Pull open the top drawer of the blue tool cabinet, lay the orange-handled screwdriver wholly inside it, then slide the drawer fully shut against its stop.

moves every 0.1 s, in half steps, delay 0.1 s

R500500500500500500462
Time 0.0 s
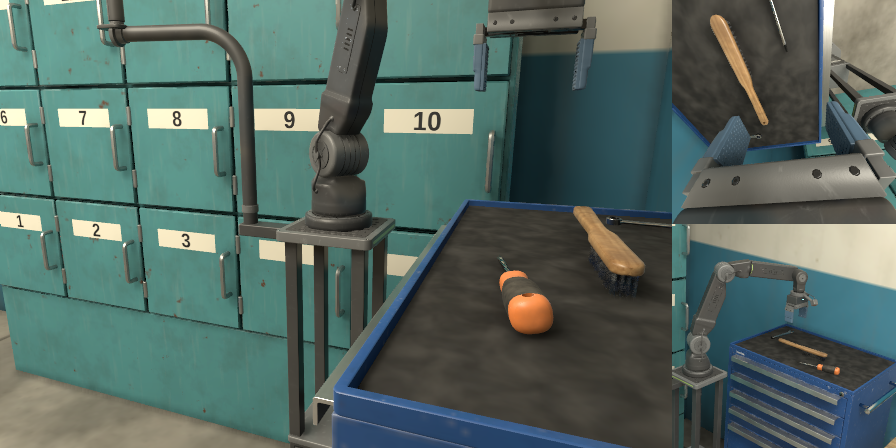C513 R554492393500600500407500537094

R490514503495500491500
R472534505489500476500
R459546509487500466500
R455552510486500462500
R453554510486500462500
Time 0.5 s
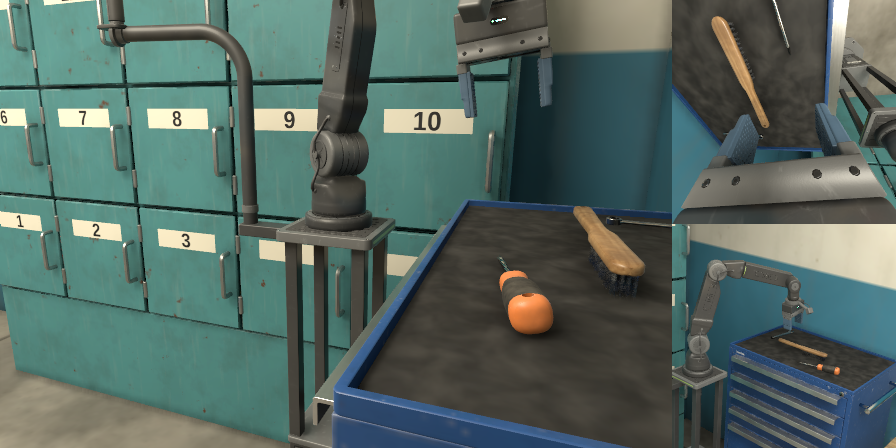C513 R548499394518598493409520536067

R453554510486500462500
R453554510484500463500
R453552510484500465500
R451552511486500464500
R451552511486500462500
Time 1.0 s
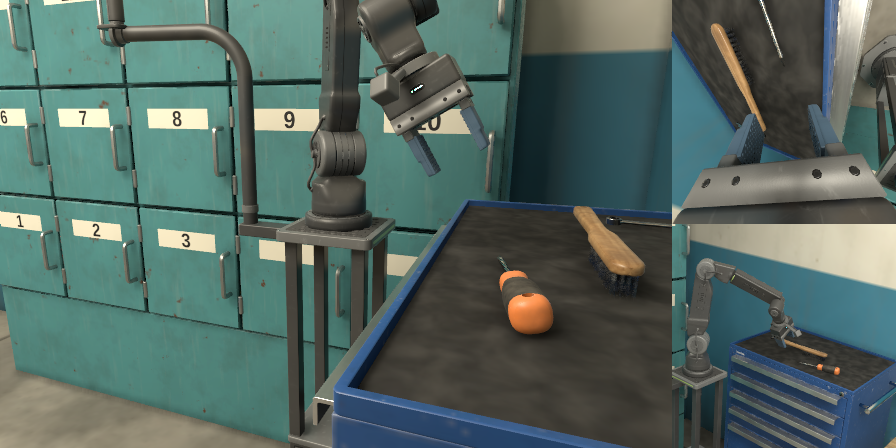C513 R536513397550584480422554531056

R453554508484500463500
R455552508484498465500
R455552510484498465500
R457554509484500463500
R458556507484500463500
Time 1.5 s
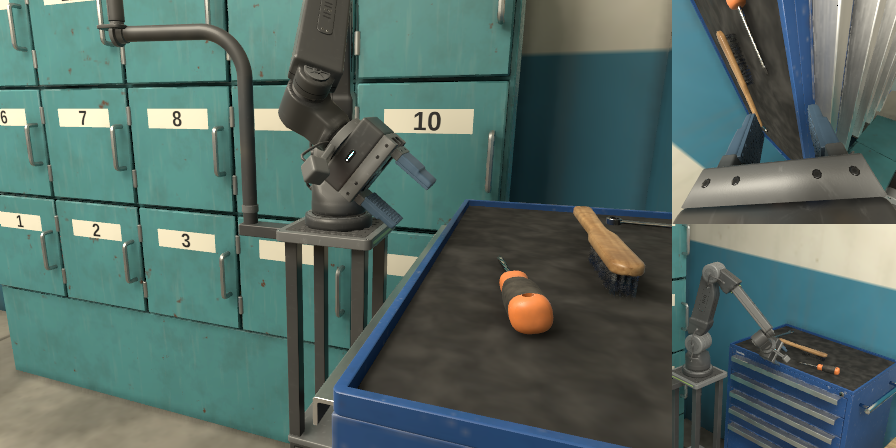C513 R523528399575559471445580522056

R460558504484500463500
R466562503484500463500
R473566501484500463500
R486562495484500465500
R504554491484500465500
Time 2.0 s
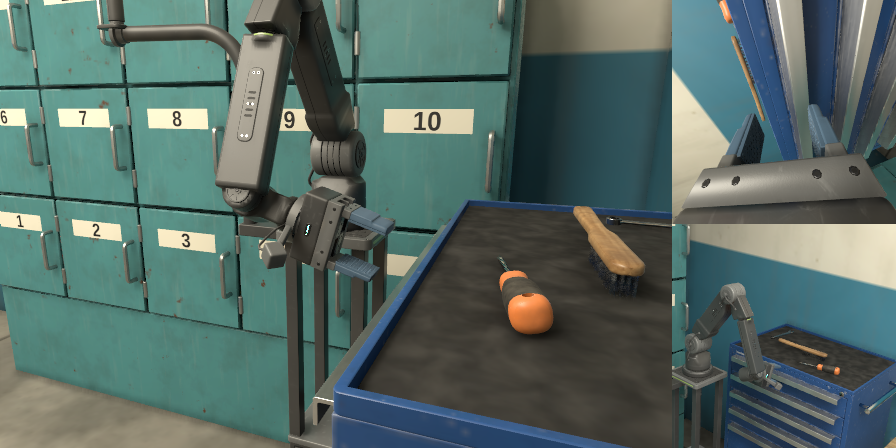C513 R514542400589529465473596511056

R528540482485500469500
R552524476489500474500
R560510476493498483500
R553502480
R534500487499500498500
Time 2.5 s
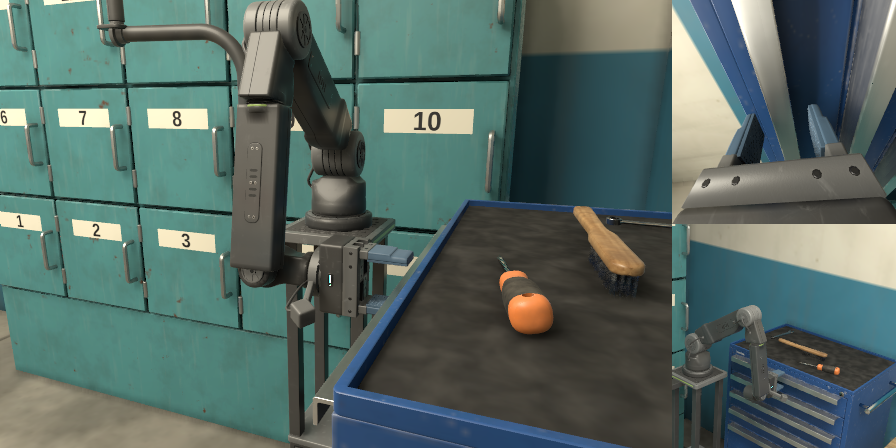C513 R524551395593500463500600500056

R515500494
hold
hold
R498500501500500500460
R498500501500500500460
R500500500500500500460
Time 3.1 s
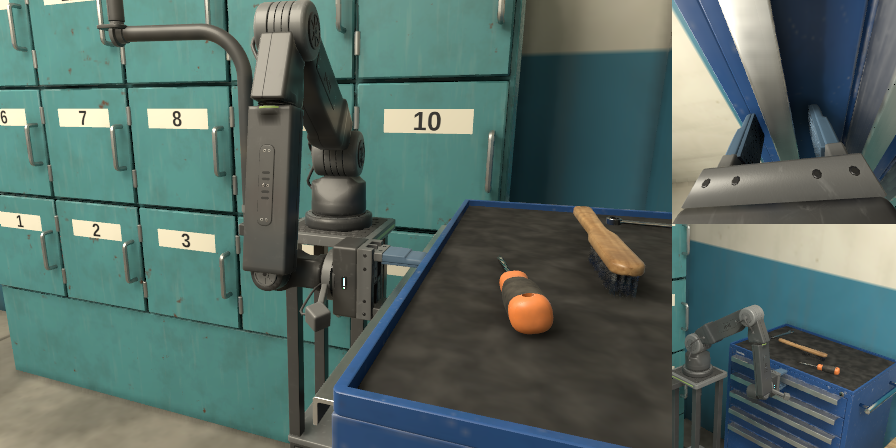C513 R527551394593500463500600500056

hold
hold
R500500500500500500460
R500500500500500500460
hold
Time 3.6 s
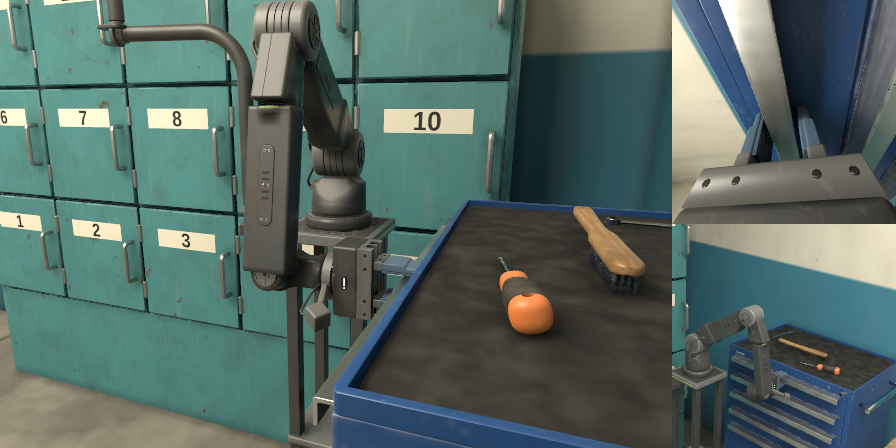C513 R527551394593500463500600500028

hold
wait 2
R491500505
R476500511
R455500518
R434500526
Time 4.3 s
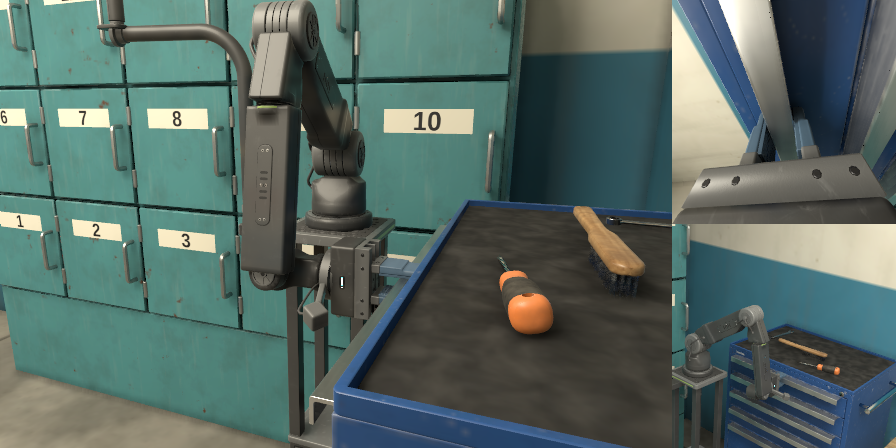C513 R526551394593500463500600500024

R425500530
R431500529
R442500524
R451500519
R461500517
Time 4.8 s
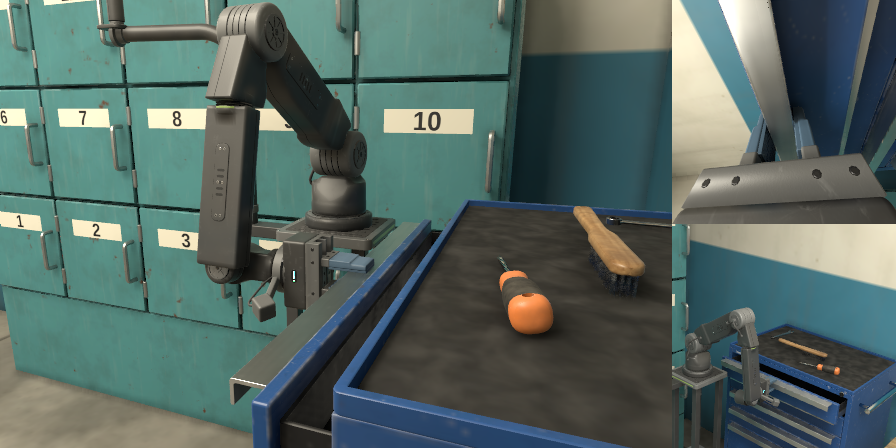C513 R509551401593500463500600500024

R472500512
R483500507
hold
hold
R498500501500500500520
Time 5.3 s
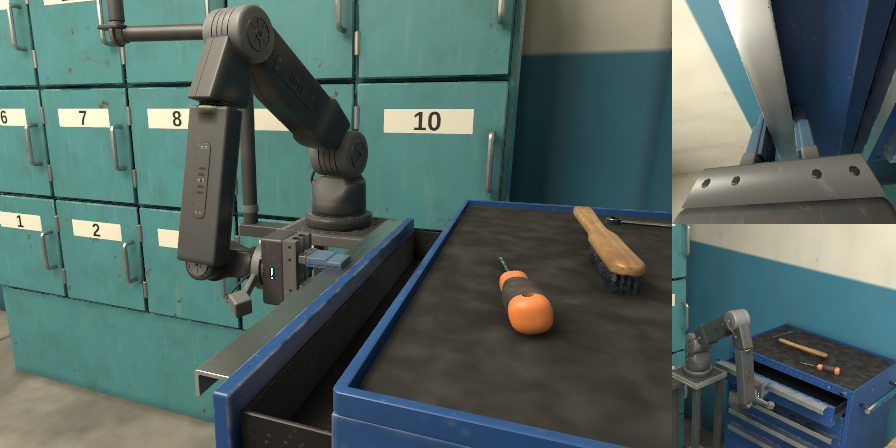C513 R503551403593500463500600500024

hold
hold
hold
hold
hold
hold
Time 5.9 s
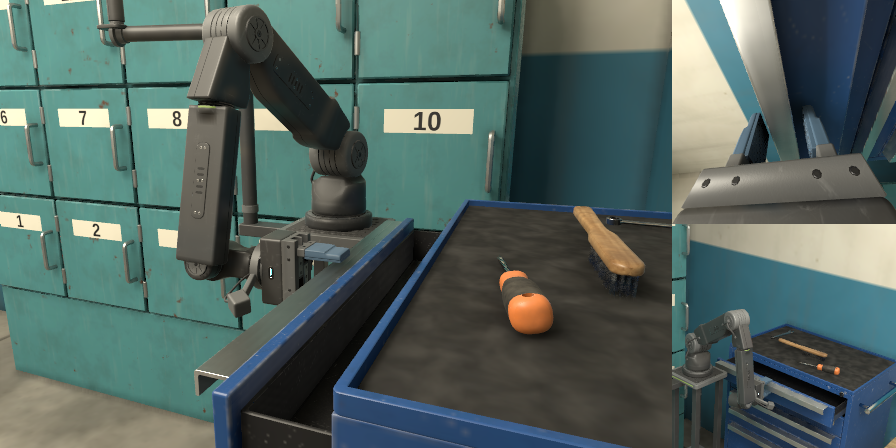C513 R503551403593500463500600500044

R485500506501500504500
R459500517502500506500
R447492520504500515500
R450480515509498527500
R472464503511496534500
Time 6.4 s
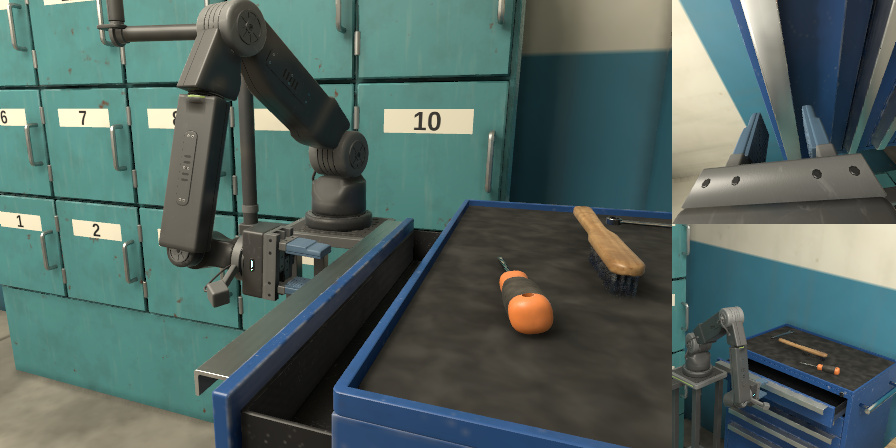C513 R494550406593508463492600502044

R498450492512496536500
R522444482512496536500
R536448472511496534500
R545454467509496535500
R549462466510498537500
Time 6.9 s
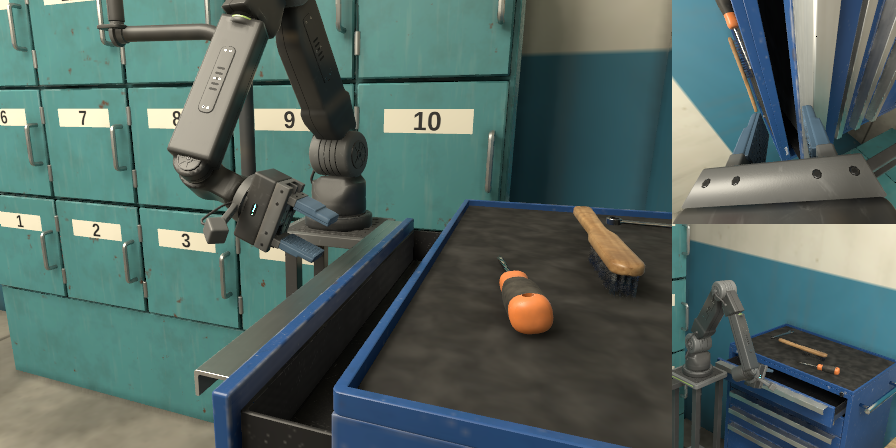C513 R497537402586542469460591511044

R550468464512498536500
R552474463512496536500
R556478460512496536500
R556480460511498534500
R556482460511498534500
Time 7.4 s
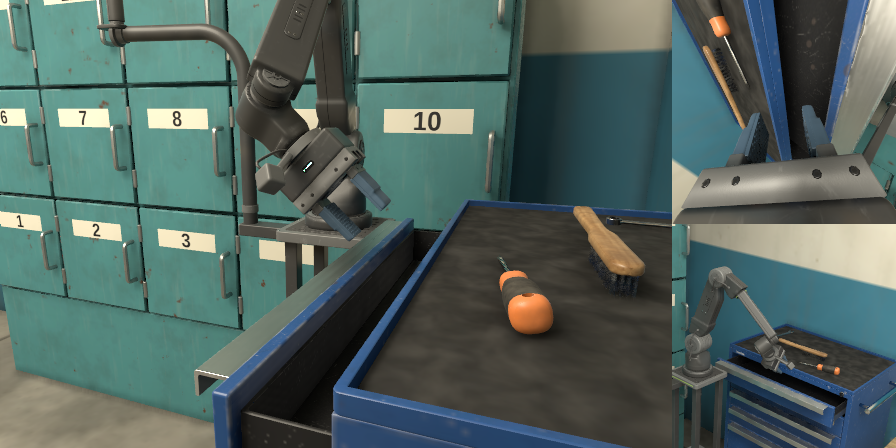C513 R510530394569568477434573517044

R556484462512496536500
R556484462510496537500
R556484460510498537500
R558484460510498537500
R558488460512498536500
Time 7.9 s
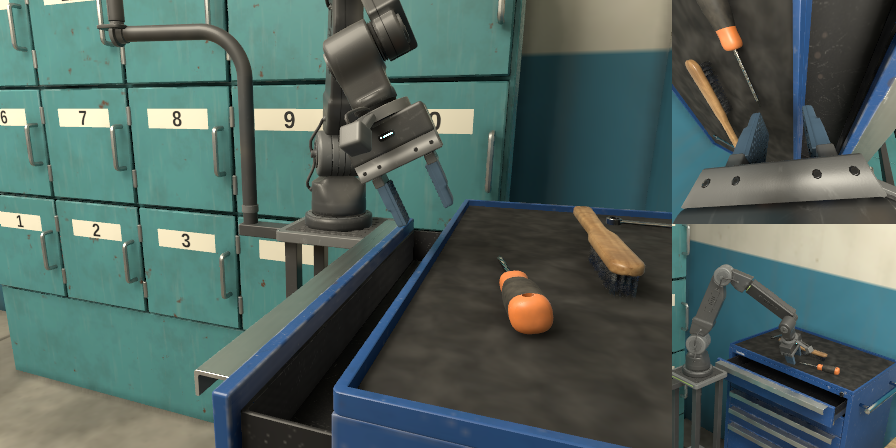C513 R527525382540591487412542521044

R556494460511498534500
R556500460511498534500
R552506463512498536500
R543512468510498537500
R529512478507498527500
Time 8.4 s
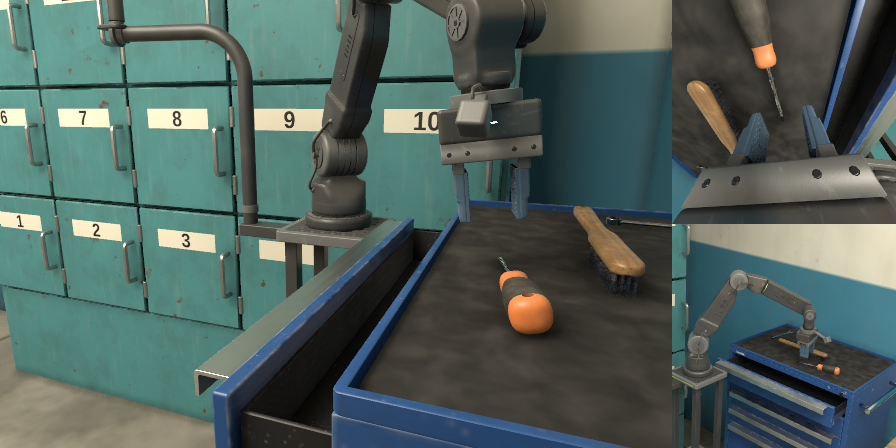C513 R541525372508600498403509521044

hold
hold
hold
hold
R500520500500500500492
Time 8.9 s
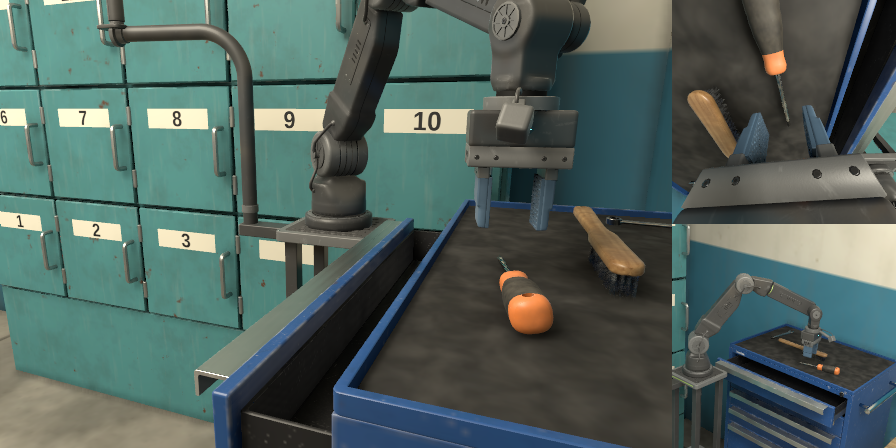C513 R544526370500600500402500521044

R500540500
R500550500
R500548500
R500540500
R500532500
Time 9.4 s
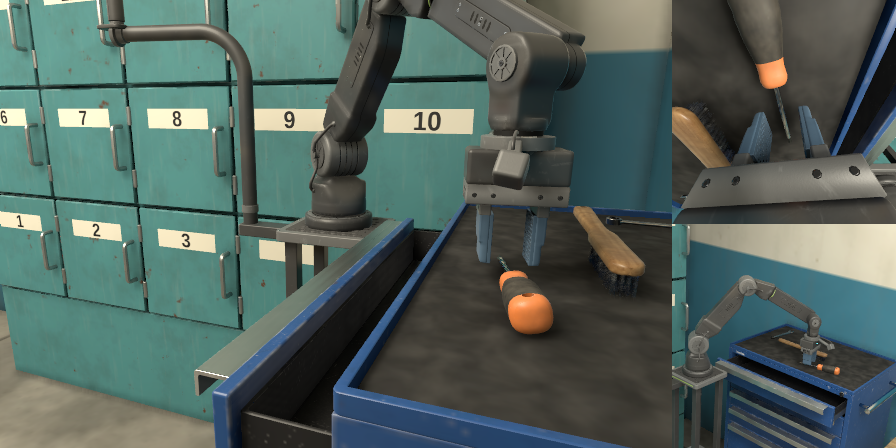C513 R544536370500600500402500521036

R500516500
hold
R500500500
hold
R500500500500500500464
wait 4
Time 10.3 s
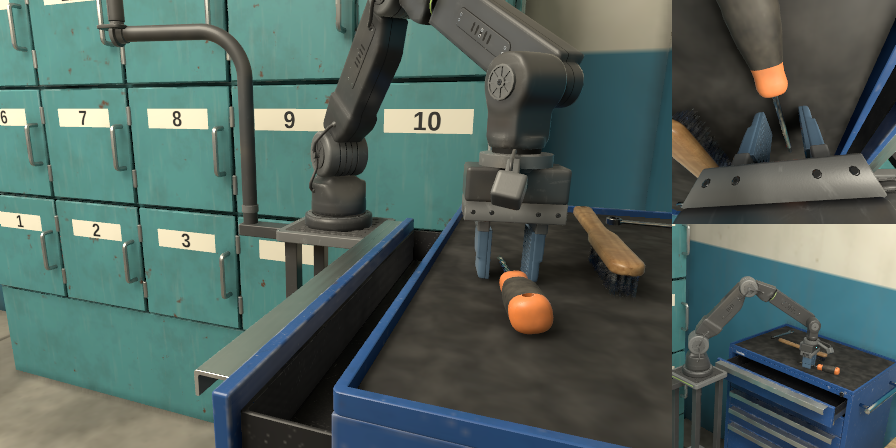C513 R544539370500600500402500521036

hold
hold
hold
hold
hold
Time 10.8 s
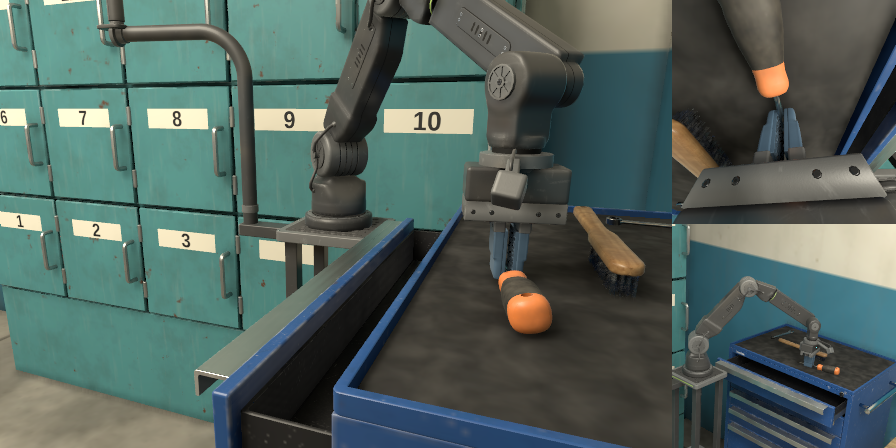C513 R544539370500600500402500520005

R500498500
R498478501502500499500
R493458504504502499500
R474458511504506499500
R452474521506506498500
R426494534508506498500
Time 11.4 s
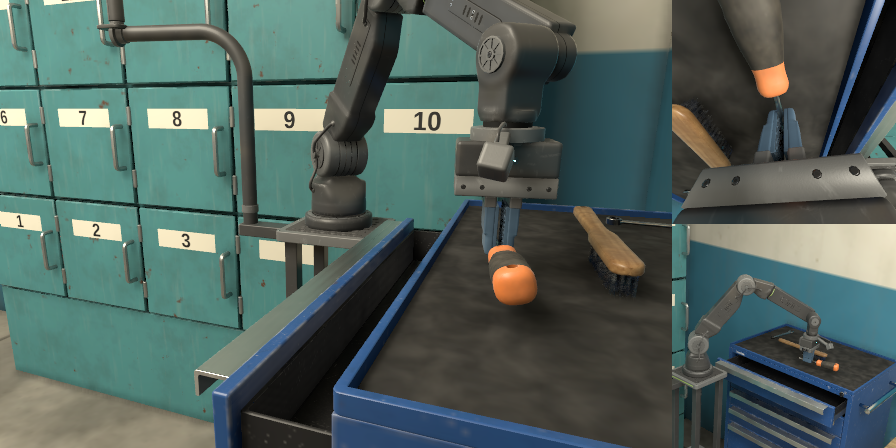C513 R541533371500600502403500522005

R410508543510508497500
R404512544510508497500
R406514542508508498500
R419524536508506498500
R437538529508506498500
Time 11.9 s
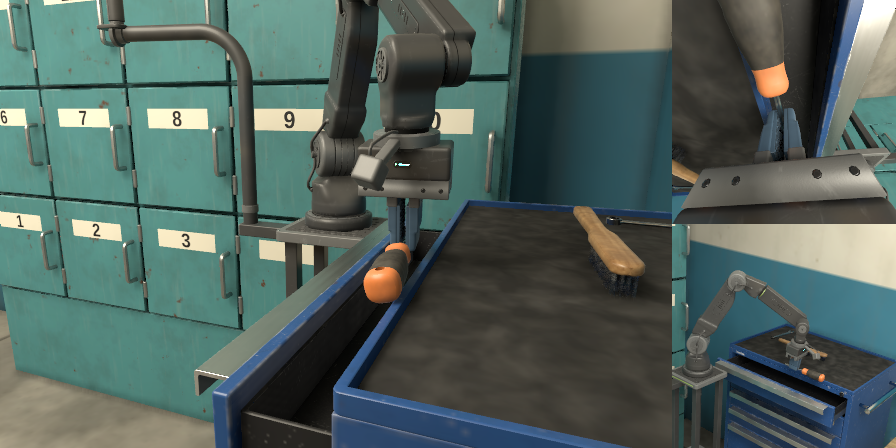C513 R517535382504599510404501530005

R465554518508508500500
R487566507508508500500
R499568502508506498500
R501560502507506496500
R501550502506504498500
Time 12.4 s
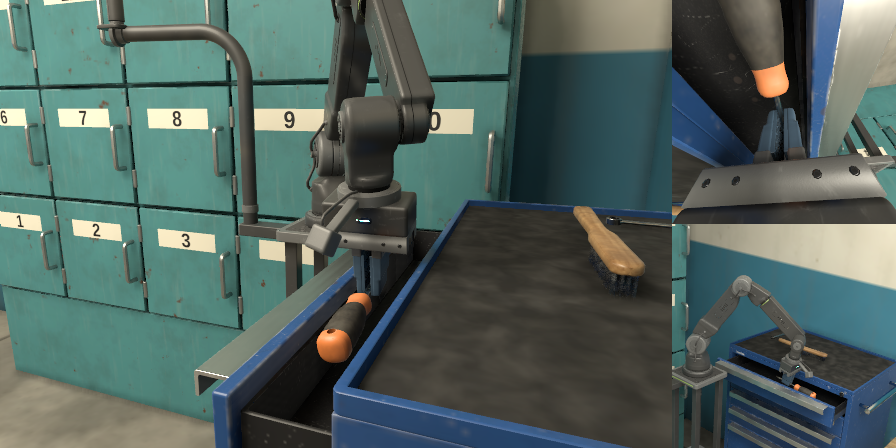C513 R510550386507598518406500535005

R500542500502502499500
R500534500
R500526500
R500514500
R500504500
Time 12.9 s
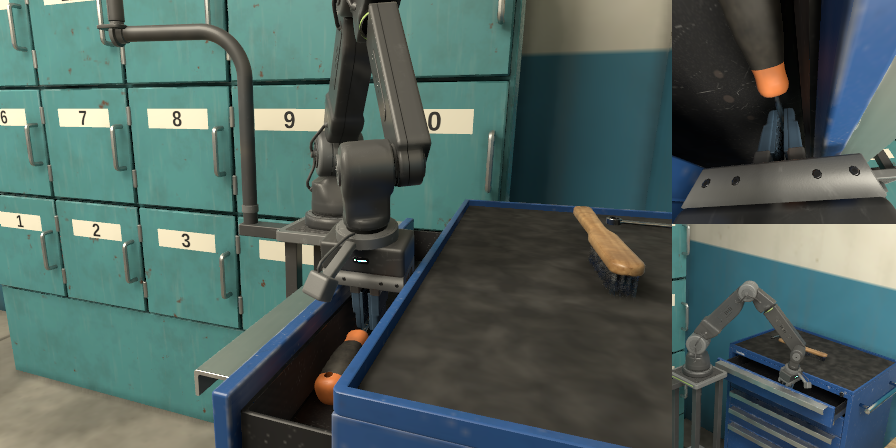C513 R510559386508598519407500537005

hold
hold
R500500500500500500510
R500500500500500500508
hold
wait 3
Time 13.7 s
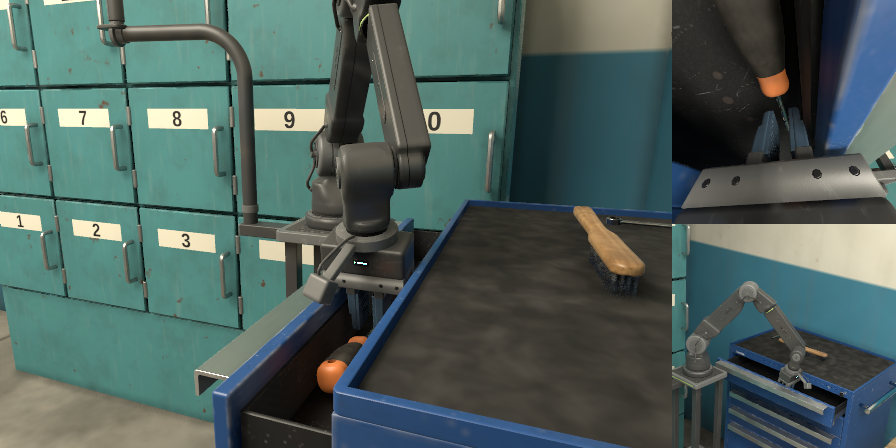C513 R510560386508598519407500537015

R500484500
R500456500
R500434500
R498426501
R487436506498502499500
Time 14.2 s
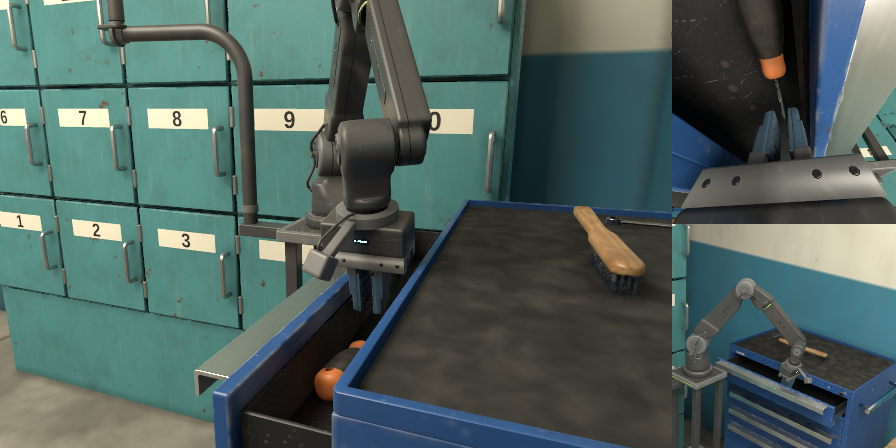C513 R510552386507598519407500537013

R470460512492502494500
R448482522486502487500
R426494532481502484500
R415504537479502485500
R413514540477502485500
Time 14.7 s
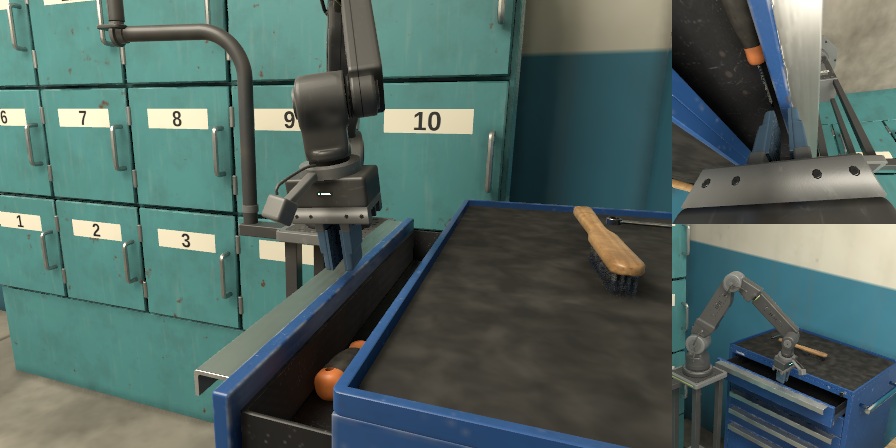C513 R502542389514598512408509538013

R428526534477502483500
R454542521479502483500
R487546506482502488500
R517536493488502493500
R541520483493500496500
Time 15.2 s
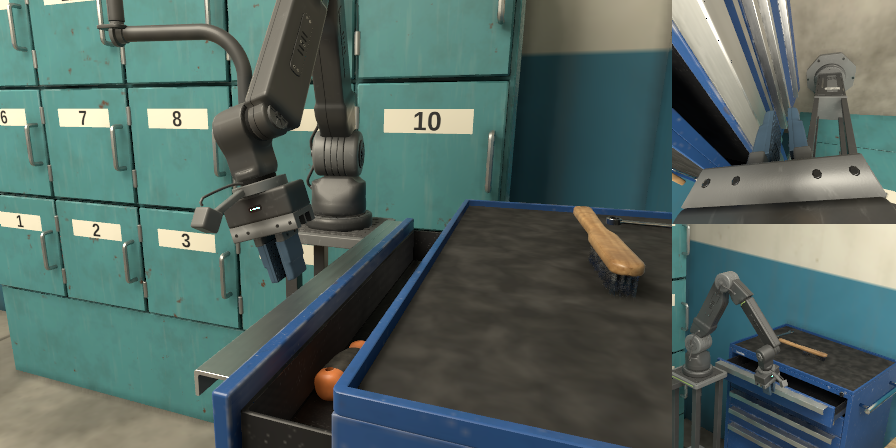C513 R485550397530595490412531536013

R558508478
R568502474
R573502470
R568500474
R562500475
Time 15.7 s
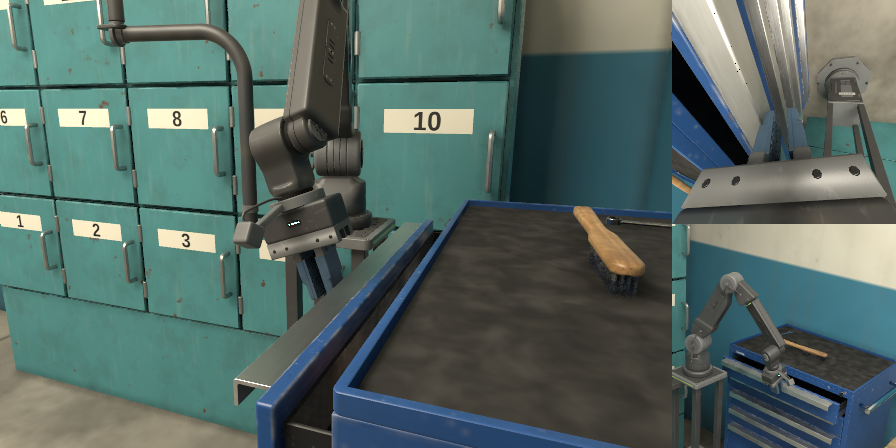C513 R497553392531594487412534535013

R553500480
R543500482
R534500487
R525500491
R513500494
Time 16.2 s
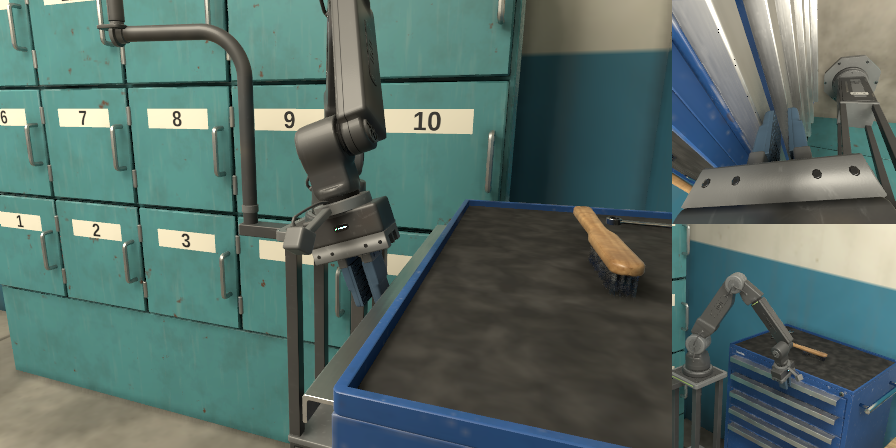C513 R511553387531594487412534535013

R505500497
hold
hold
hold
R483496507499500498540
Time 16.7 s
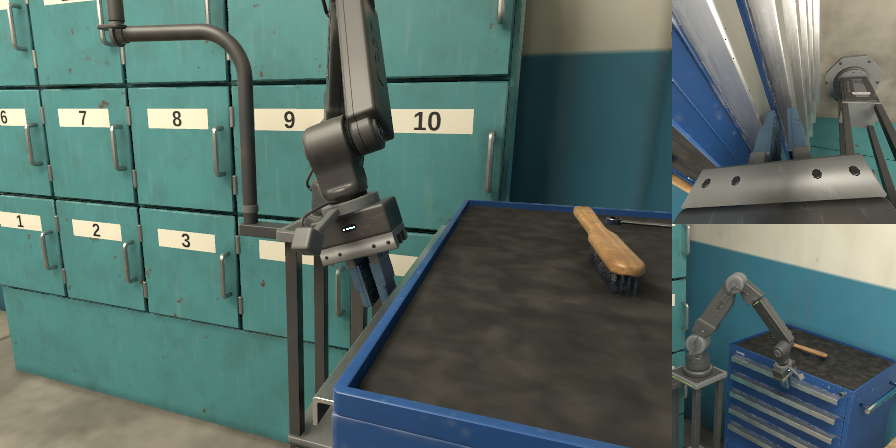C513 R513553386531594488412533535012

R462488514499500498540
R444476521500500500540
R440464524500500500540
R449454520500500500540
R463452516500500500540
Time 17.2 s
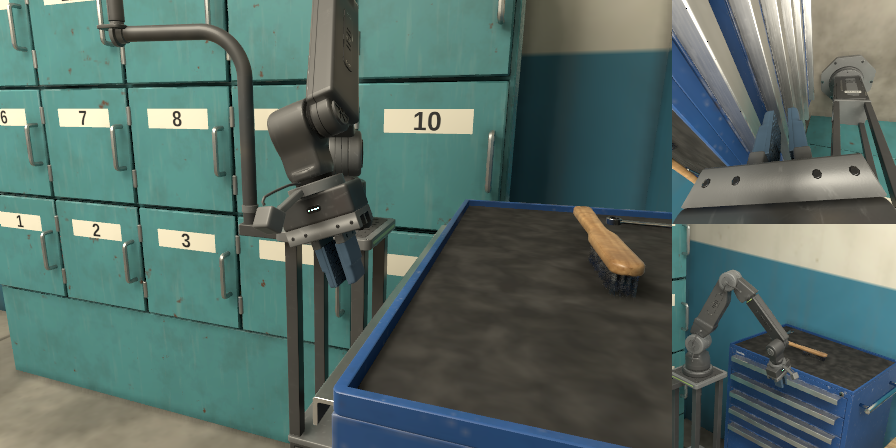C513 R503548390532594487413534535013

R472456512501500502540
R480464510502500501540
R489480505502500499540
R496492501500500500540
R499500498500500500539
